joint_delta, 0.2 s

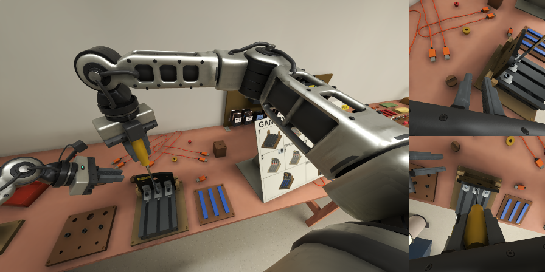R joints 99 11 -88 90 -81 94 -120, 414 19 270, 0 0 -100, 33 -94 0, 25. L joints 48 48 -57 93 -83 58 129, 488 126 131, 15 -70 -70, -98 -20 -1, 18. Torso joints 477. Base. Camera 117 -35 540, 70 -31 -64, -41 -91 0

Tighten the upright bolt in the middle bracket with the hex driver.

R499501499501500498500490 L501499500499500501500500 B500500500
